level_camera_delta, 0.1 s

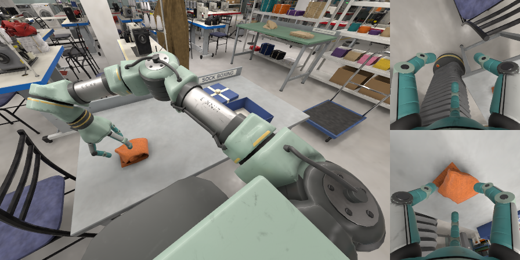R -298 418 305, 22 97 13, 65 -25 72, 82, tips 0 -49 147, 42 25 147, -42 24 147. L -602 298 -21, 0 100 0, -53 0 85, 82, tips 0 49 146, 42 -25 146, -43 -25 146. Base. Head -33 47. Camera 507, 0 73 68, 100 0 0

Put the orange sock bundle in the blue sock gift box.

R513494505496512510499t500500500i500500500m500500499 L500500500500500500501t500501500i500500500m500500500 B500500500
